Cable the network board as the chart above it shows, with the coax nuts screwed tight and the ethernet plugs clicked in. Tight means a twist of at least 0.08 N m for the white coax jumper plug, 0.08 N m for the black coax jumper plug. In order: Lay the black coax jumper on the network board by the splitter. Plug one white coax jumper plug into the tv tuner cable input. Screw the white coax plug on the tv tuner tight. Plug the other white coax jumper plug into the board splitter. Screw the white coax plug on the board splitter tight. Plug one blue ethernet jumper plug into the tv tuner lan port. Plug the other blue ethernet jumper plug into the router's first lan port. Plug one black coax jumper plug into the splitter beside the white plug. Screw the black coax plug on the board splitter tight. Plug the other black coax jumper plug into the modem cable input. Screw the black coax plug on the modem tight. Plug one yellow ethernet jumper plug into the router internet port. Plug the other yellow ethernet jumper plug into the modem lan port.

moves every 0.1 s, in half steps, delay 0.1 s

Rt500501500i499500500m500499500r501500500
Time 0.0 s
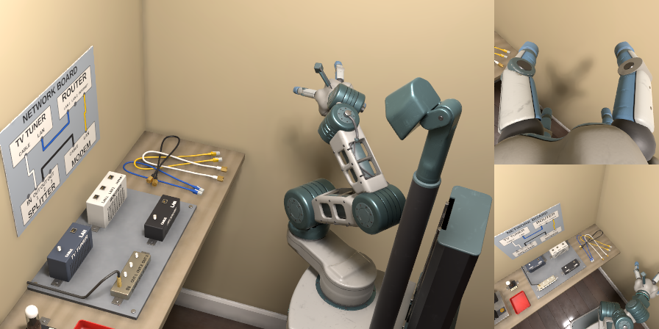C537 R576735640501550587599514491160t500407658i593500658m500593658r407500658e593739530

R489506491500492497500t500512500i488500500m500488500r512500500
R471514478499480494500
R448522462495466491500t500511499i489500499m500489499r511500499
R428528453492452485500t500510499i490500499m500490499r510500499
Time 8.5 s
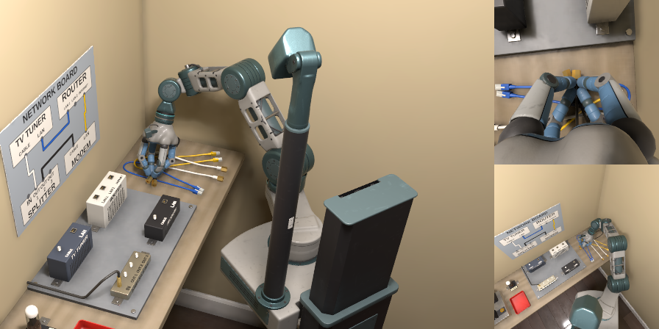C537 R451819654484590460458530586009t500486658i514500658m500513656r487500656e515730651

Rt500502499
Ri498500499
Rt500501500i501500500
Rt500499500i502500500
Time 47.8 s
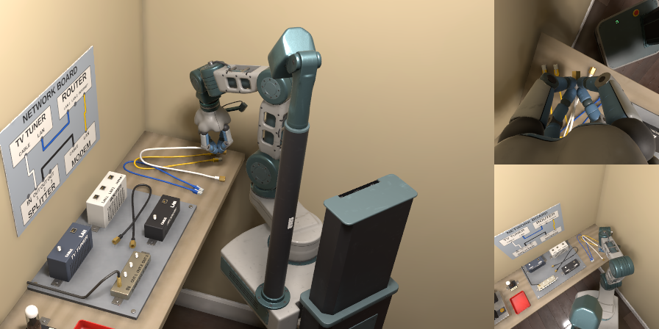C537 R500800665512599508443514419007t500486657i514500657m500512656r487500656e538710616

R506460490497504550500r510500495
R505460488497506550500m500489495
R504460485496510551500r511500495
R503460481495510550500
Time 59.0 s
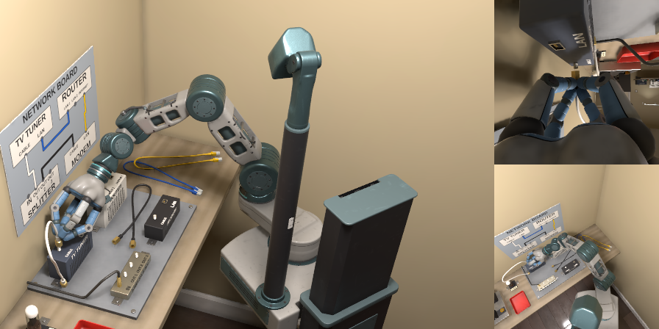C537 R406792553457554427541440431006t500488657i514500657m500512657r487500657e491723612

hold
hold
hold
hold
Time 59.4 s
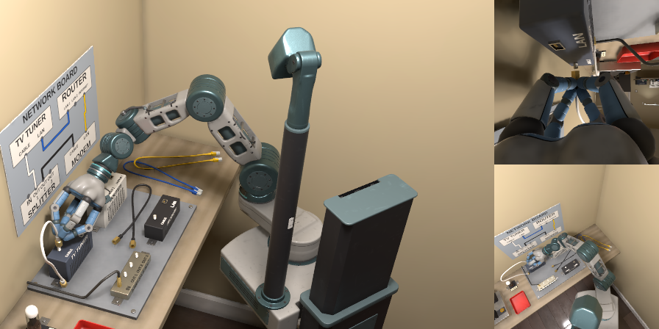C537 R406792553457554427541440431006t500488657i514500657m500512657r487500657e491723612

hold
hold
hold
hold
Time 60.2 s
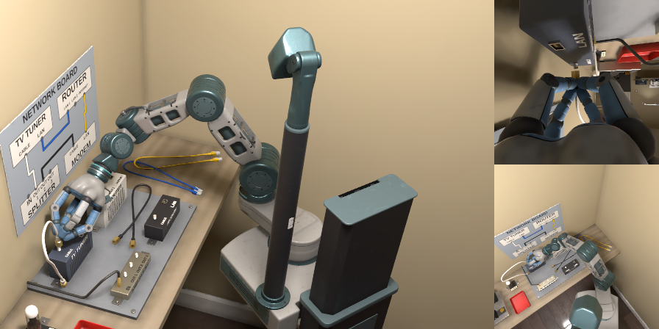C537 R406792553457553427541440432006t500488657i514500657m500512657r487500657e491723612

R501506506481500505500
R500504503481500505500
R502504501487500503500
hold
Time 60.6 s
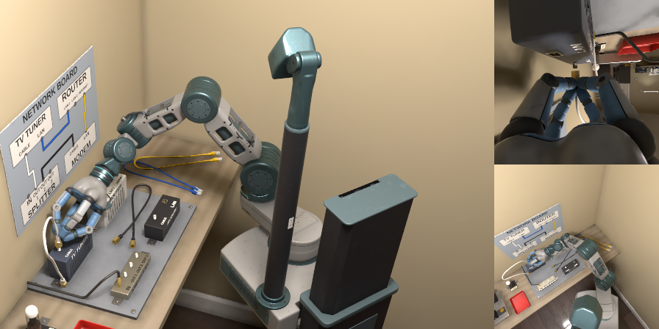C537 R406793553456543421543433439006t500488657i514500657m500512657r487500657e488727615

hold
hold
hold
hold
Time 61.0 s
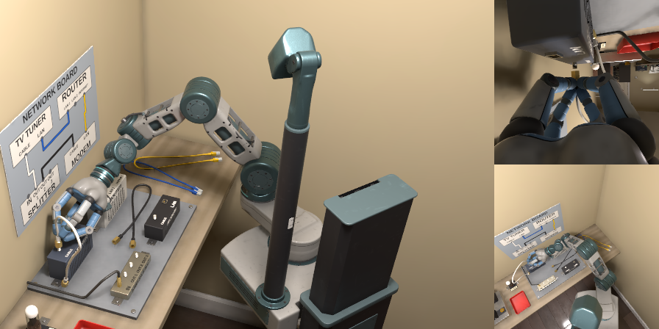C537 R406793554455541421543432441006t500488657i514500657m500512657r487500657e487728615

hold
Rt500499500
hold
Rr511500495
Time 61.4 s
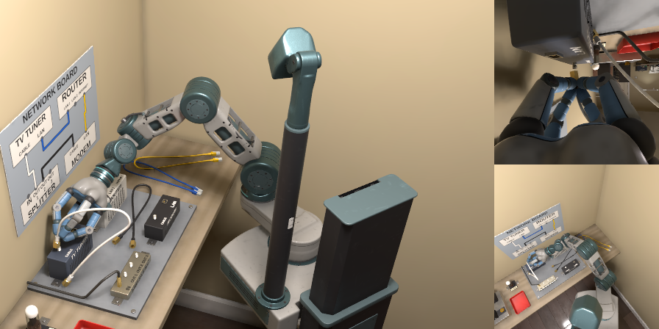C537 R406793554455541421543432441006t500487657i514500657m500512657r488500657e487728615

hold
R500502500496498499500
R499506502488500498500
R497510503488500498500
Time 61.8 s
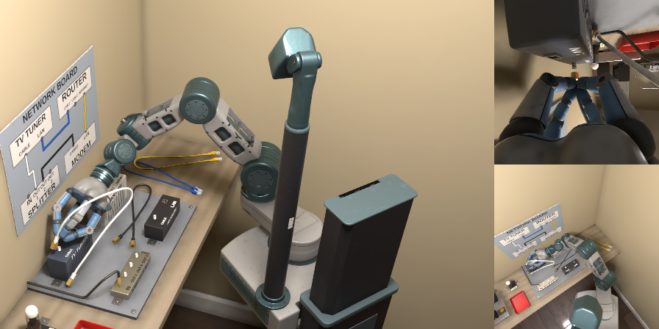C537 R406793553456540420543431442006t500487657i514500657m500512656r488500657e487728616

R500506503
R502504501
R501504498
hold
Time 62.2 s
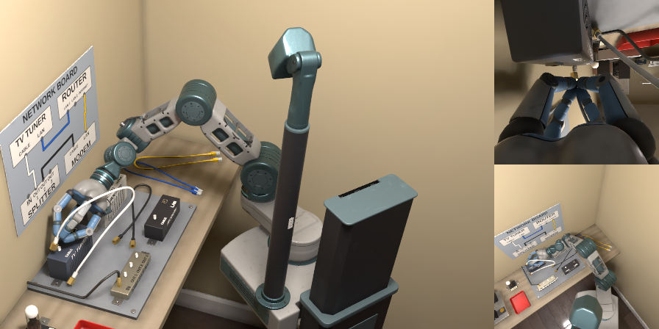C537 R406794554456537418543428445006t500487657i514500657m500512656r488500657e484731617

hold
R502500501
hold
hold
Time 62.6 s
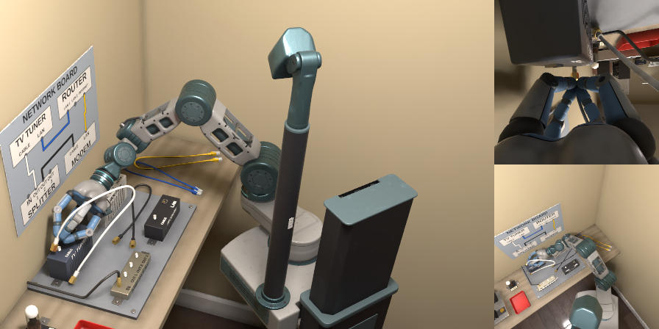C537 R406795554456537418543428445006t500487657i514500657m500512656r488500657e484731617

hold
hold
Rt500490500i509500500m500513501r488500500
Rm500515501r486500500
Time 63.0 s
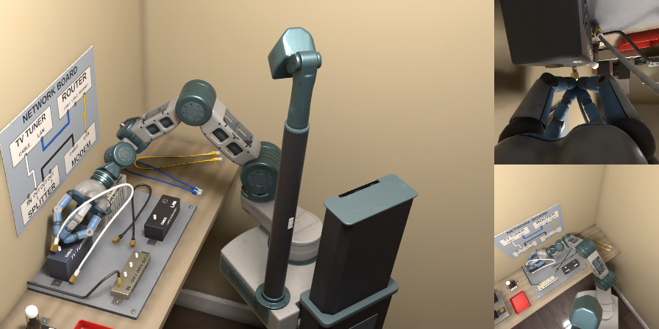C537 R406795554456537418542428445006t500486657i514500657m500512656r488500657e484731617

Rm500516501r485500500
Rm500510501r495500501
Rm500501500
Rm500497500r503500500
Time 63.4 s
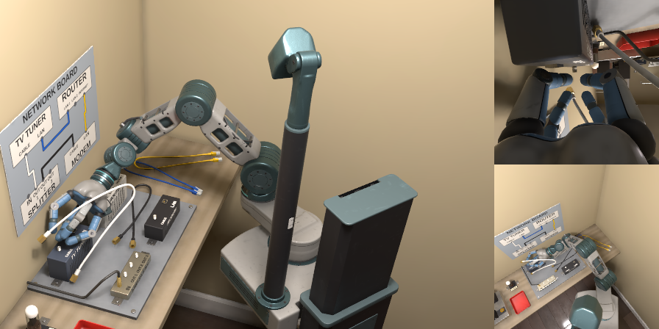C537 R406795554456537418542428445031t500477657i522500657m500527657r474500657e484731617

Rm500495500r502500500
Rm500496500
R500500497507498498500
R495502493524494494500m500498500
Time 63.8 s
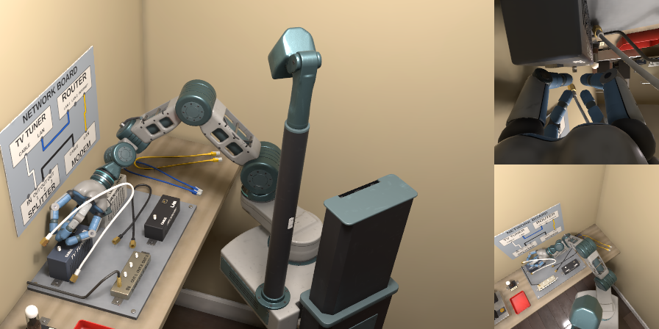C537 R406795554456537418542428445027t500477657i523500657m500523657r477500658e484731617

R493504489540488489500m500499500
R490506487554478488500m500501500
R487506487558470486500
R487506487552470484500
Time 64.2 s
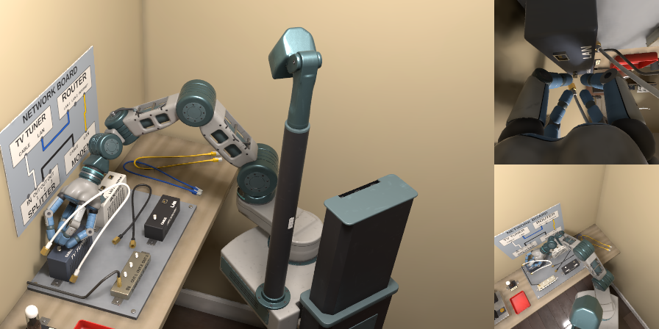C537 R405797552470564429546445430026t500477657i523500657m500522657r477500658e485727611

R491504490540476486500
R497502495521488494500
R500500500507496498500
hold
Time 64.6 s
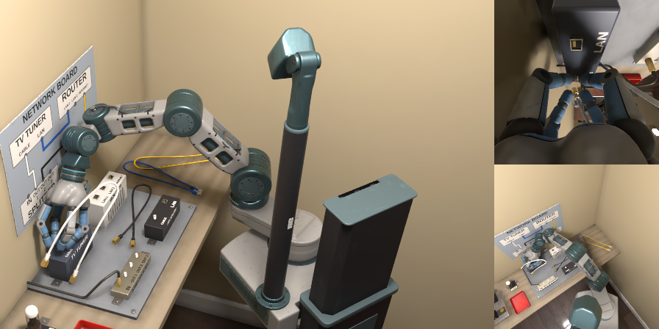C537 R403798551484581443552458426027t500477657i523500657m500523657r477500658e477730602

hold
hold
hold
R500500500
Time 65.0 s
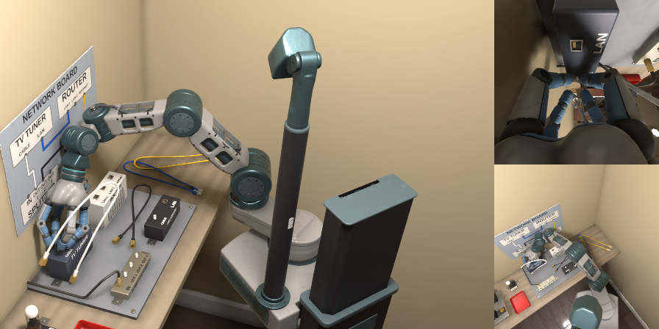C537 R404798551484581443552458426027t500477657i523500657m500523657r477500658e477730602

Rm500501501
hold
hold
hold
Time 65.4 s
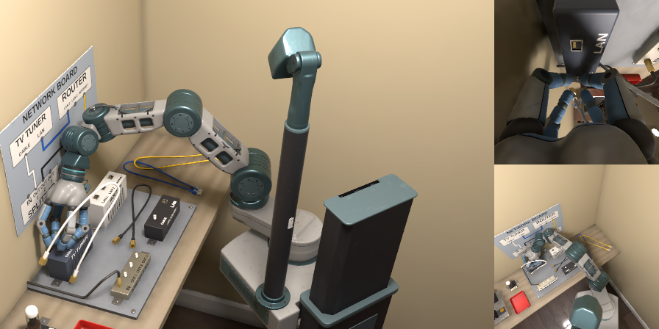C537 R403798551484581443552458426028t500477657i523500657m500524658r477500658e477730602

Rm500499499
hold
hold
hold
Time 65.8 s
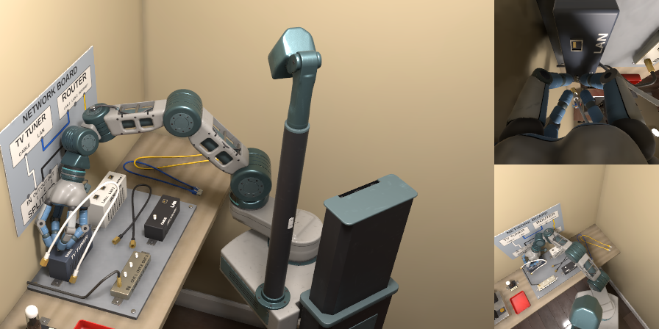C537 R403798551484581443552458426027t500477657i523500657m500523657r477500658e477730602

hold
hold
hold
hold
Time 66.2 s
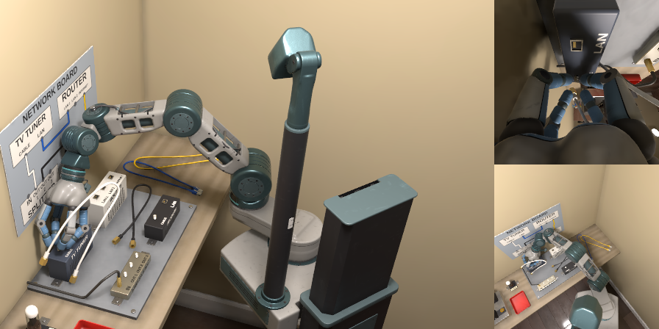C537 R403798551484581443552458426027t500477657i523500657m500523657r477500658e477730602

Rm500501500
hold
hold
hold
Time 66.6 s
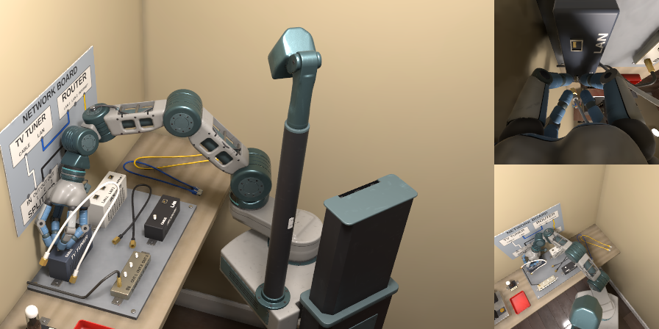C537 R403798551484581443552458426027t500477657i523500657m500523657r477500658e477730602

hold
hold
R503498505
R504496514m500500501
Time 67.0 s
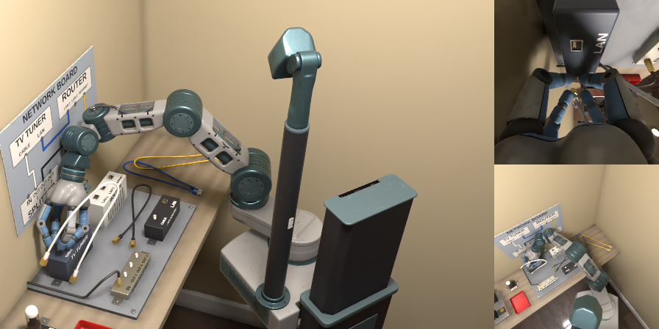C537 R403798551484581443552458426028t500477657i523500657m500523657r477500658e477730602

R508494522
R509494526
R511496527
R511496530
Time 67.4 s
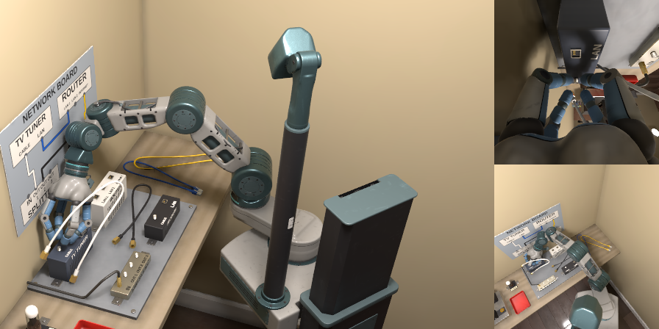C537 R405797555484581443552458426028t500477657i523500657m500523658r477500658e478729605

R513496529
R513496529m500500499
R513496529
R511496527
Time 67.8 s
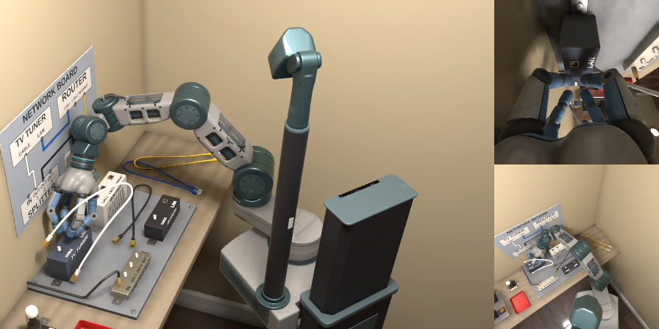C537 R408796562484581443552458426027t500477657i523500657m500523658r477500658e481728608

R510496529
R510496529
R513496529
R513494529
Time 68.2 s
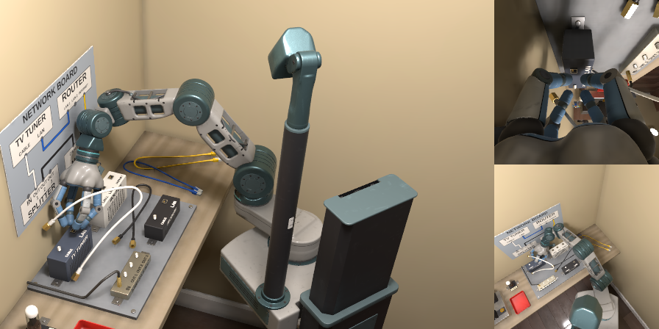C537 R409796567484581443552458426027t500477657i523500657m500523657r477500658e483727612

R511494527
R511494527
R510494529
R510494529
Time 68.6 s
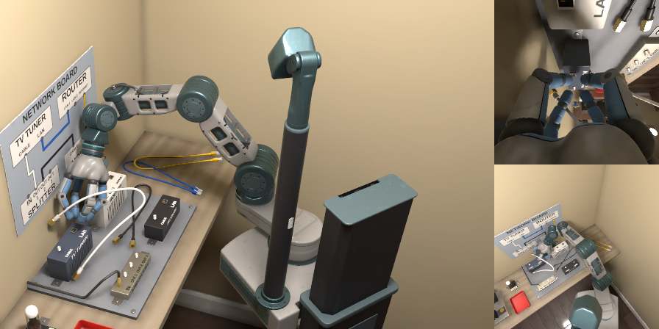C537 R412794574484581443552458426027t500477657i523500657m500523657r477500658e485726615

R509494526
R509494520
R507496516
R504498514
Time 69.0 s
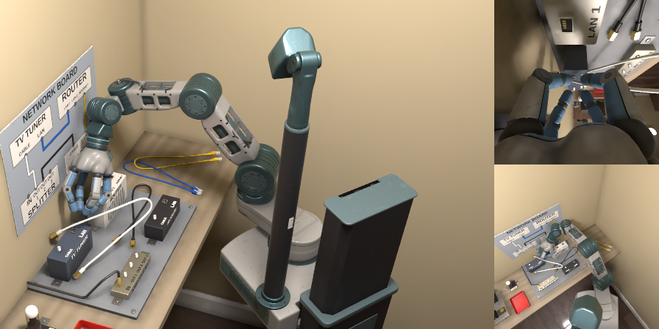C537 R414793579484581443552458426027t500477657i523500657m500523657r477500658e487726618

R502498507
hold
hold
hold
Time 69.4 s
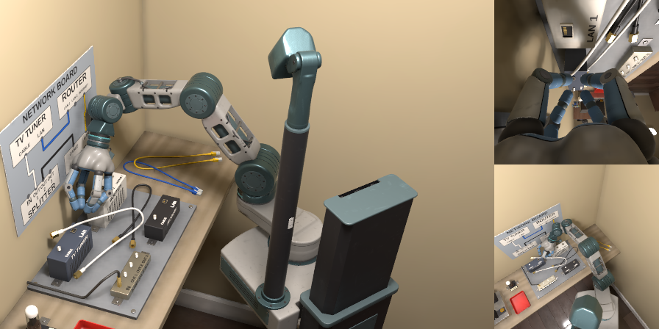C537 R414793580484581443552458426027t500477657i523500657m500523657r477500658e487726619

hold
hold
hold
hold
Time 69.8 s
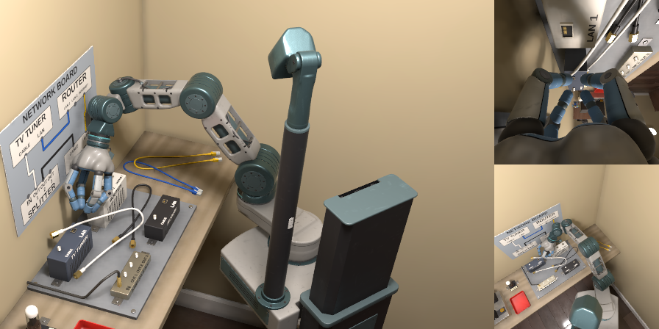C537 R414793580484581443552458426027t500477657i523500657m500523657r477500658e487726619

hold
hold
hold
hold
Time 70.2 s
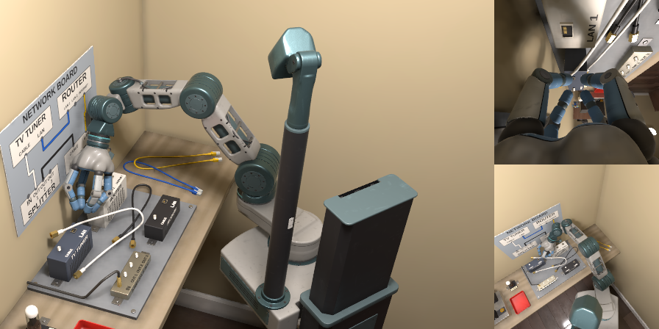C537 R414793580484581443552458426027t500477657i523500657m500523657r477500658e487726619

hold
hold
hold
hold
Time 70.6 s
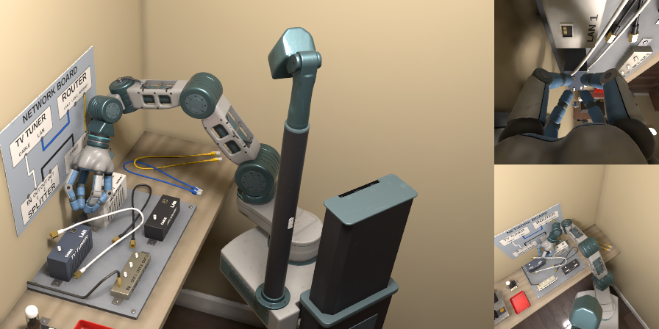C537 R414793580484581443552458426027t500477657i523500657m500523657r477500658e487726619

hold
hold
hold
hold
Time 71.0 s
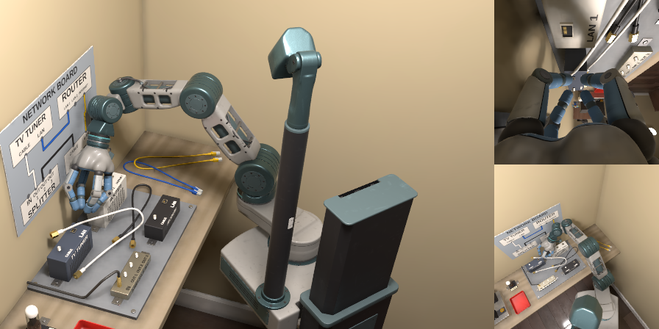C537 R414793580484581443552458426027t500477657i523500657m500523657r477500658e487726619

hold
hold
hold
hold
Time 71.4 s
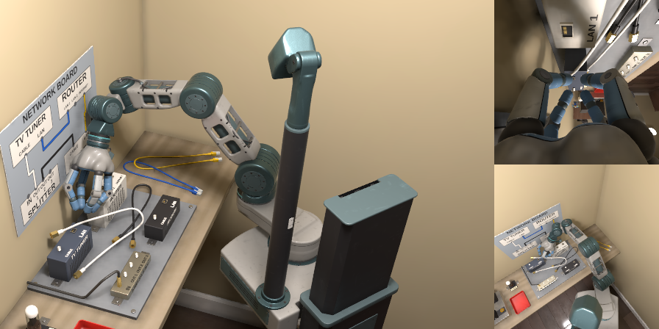C537 R414793580484581443552458426027t500477657i523500657m500523657r477500658e487726619

hold
hold
hold
R506496499503514497500r501500500
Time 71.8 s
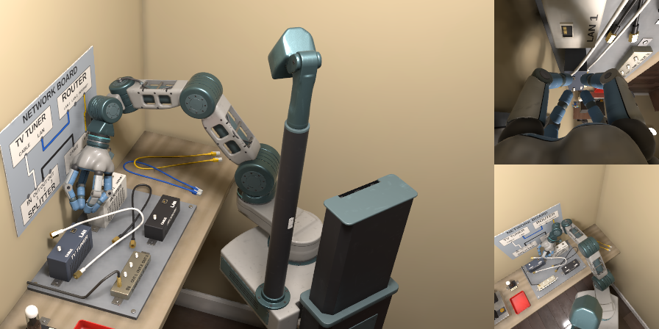C537 R414793580484581443552458426027t500477657i523500657m500523657r477500658e487726619

R511492496506532492500t500504498i493500497m500493497r508500497
R517484496510552488500t500502500i498500500m500498500r502500500
R517482496511566483500t500505498i491500496m500491496r509500496
R517480496509570479500t500511495i483500491m500483491r517500491
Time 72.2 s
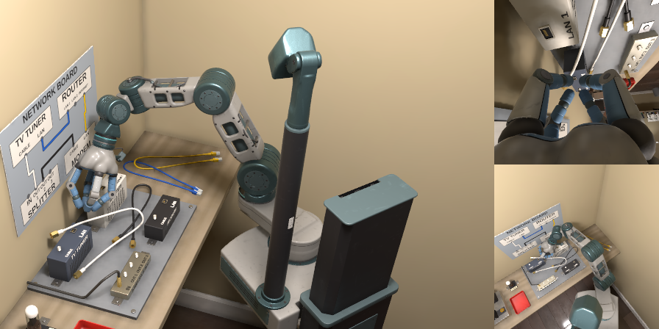C537 R416791580476585453526459412022t500479656i519500656m500520656r481500656e496720615

R515480494506570477500t500501500i498500500m500499500r502500499
R512482495502572476500t500503499i495500498m500495498r505500498
R511484493499572476500t500493504i510500505m500509505r490500505
R509486495498570475500t500495503
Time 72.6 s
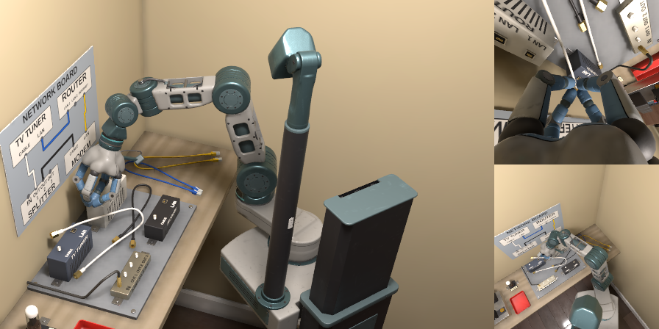C537 R419788579470590469478462410011t500484655i512500654m500514654r488500653e507714608

R508490494495570475500
R507492495492570475500
R507494498492570475500
R506496499491572477500
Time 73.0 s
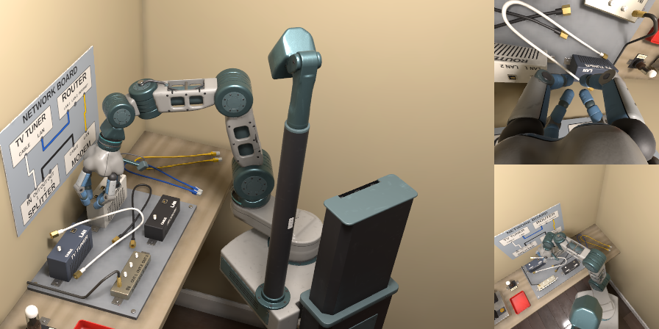C537 R421785579474594480430467437022t500479658i520500657m500520657r480500657e508713603

R504498498490572478500
R504498498488572480500
R502500501488572480500
R500500500487572481500
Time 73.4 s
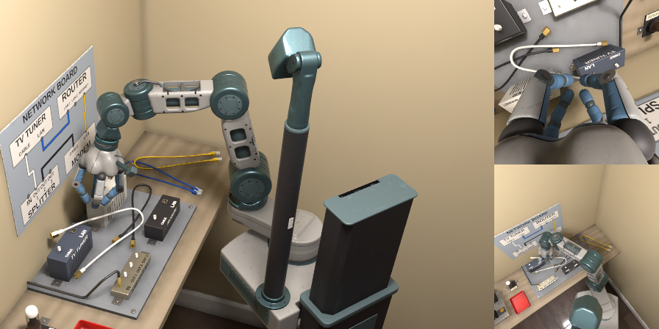C537 R422785578481597485402480491023t500479658i520500657m500521657r480500657e505713600

R497502500486572483500
R497502500484572484500
R496504502485572487500
R495504503483572489500
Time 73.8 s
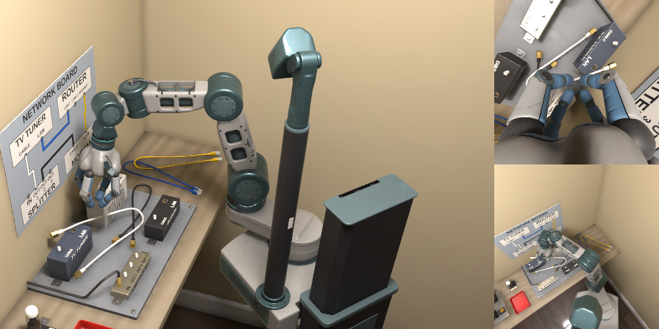C537 R422785579485598483411494544023t500479658i520500657m500521657r480500657e502713598

R492504504479572491500
R490508502478572492500
R489510501477572494500
R487512500473570495500
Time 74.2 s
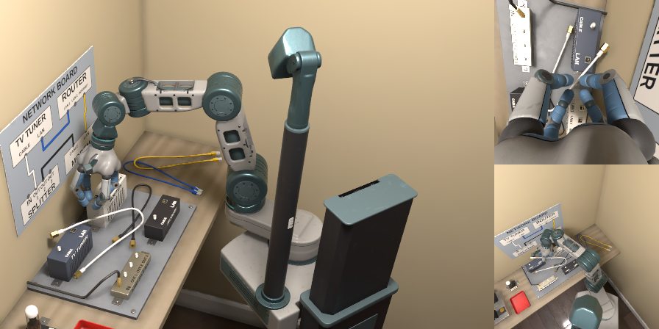C537 R420787579482596478446509584023t500479658i520500657m500521657r480500657e501713599

R484516500471568497500
R483524502474562499500
R483532499479552501500
R487534497487532503500
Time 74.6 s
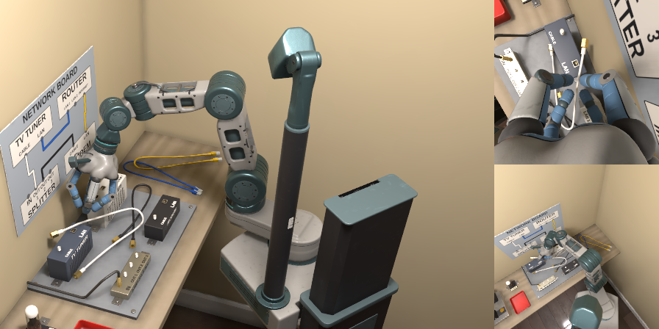C537 R417790579472592471486525596023t500479658i521500657m500521657r480500657e503713600

R491530498496512502500
R497518497
R498508499500500500500
R500502500
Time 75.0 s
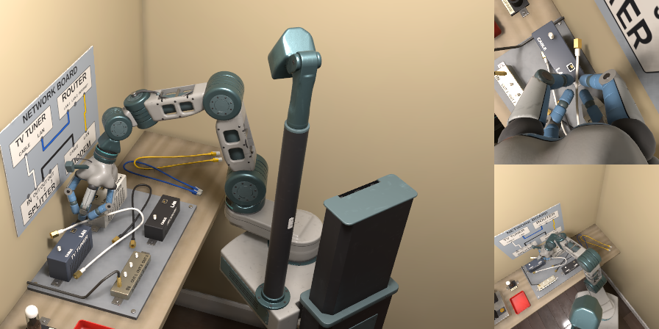C537 R414796578468590471500531595023t500479658i521500657m500521657r479500657e502713599

hold
hold
R502514501
R502528501
R500528503
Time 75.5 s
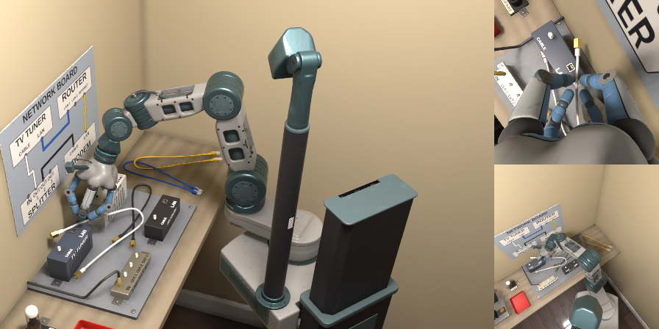C537 R414797578468590471500531595023t500479658i521500657m500521657r479500657e502713599

R502520501
R500512500
R500508500
hold
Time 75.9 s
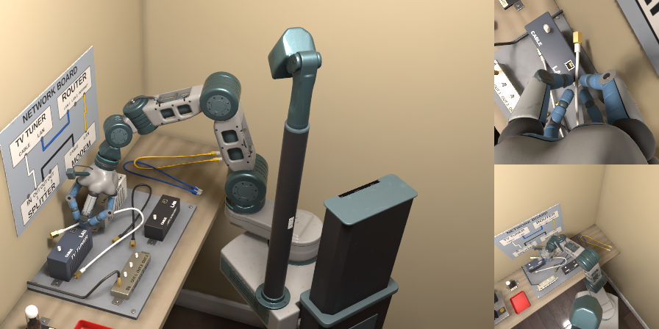C537 R415802578468590471500531595023t500479658i521500657m500521657r479500657e500714599

hold
hold
Rt500503500i497500500m500488496r512500496
hold
Rm500488496r512500496
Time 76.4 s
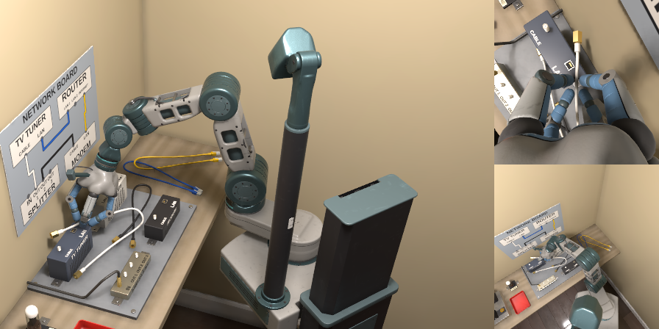C537 R414803578468590471500531595020t500479658i520500657m500519657r481500657e500714599

Rt500502499m500488495r512500495
R500500500t500503499r512500494
Rm500487494r513500494
Rt500501500
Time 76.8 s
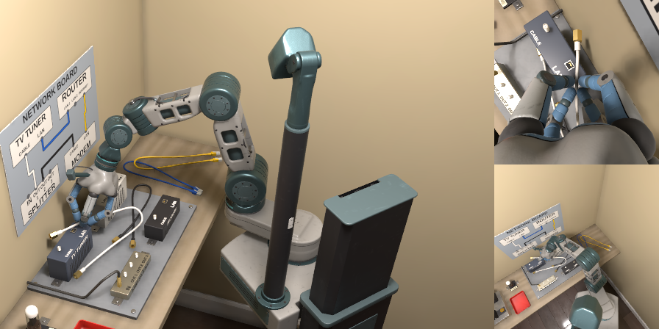C537 R414803578468590471500531595012t500483657i518500657m500514656r486500656e500714599

Rt500499501m500487494r513500494
Rt500498501r513500493
Rt500497501m500487493r514500493
Rt500496502m500486493
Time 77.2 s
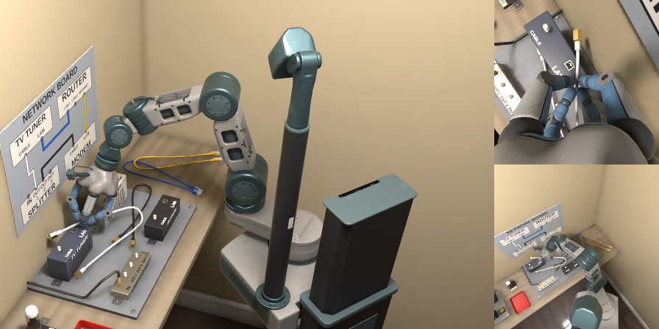C537 R414803578468590471500531595011t500483657i518500657m500513656r487500656e500714599

Rt500496501
Rt500498500
R500496500t500500499r514500492
R503482500500498500500t500503499m500486492
R510470498500494500500
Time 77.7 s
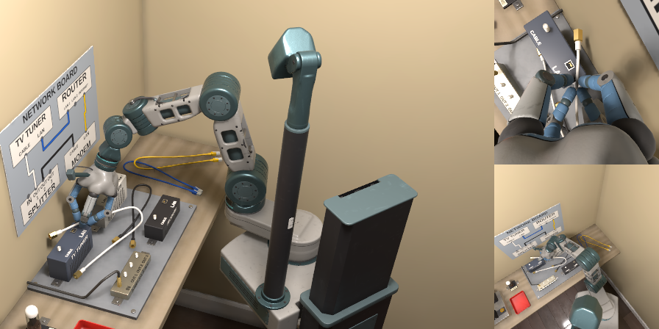C537 R414803578468590471500531595015t500479658i518500657m500513657r487500657e500714599

R520464491501484498500
R530468483501476498500
R538484477504468498500
R541502472505464497500
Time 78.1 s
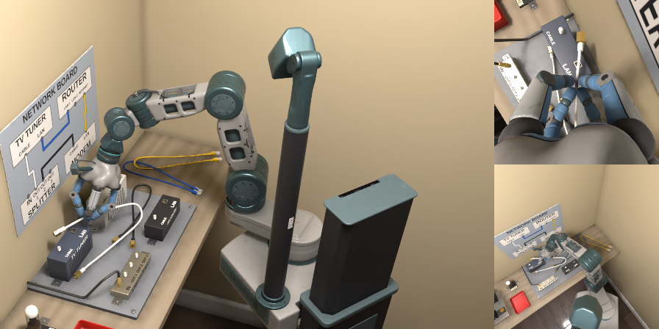C537 R418796576471590468490530595012t500482658i518500657m500513656r487500657e503713600

R543516471505464497500
R541526472504468495500
R538536477507472495500
R531544482507478495500
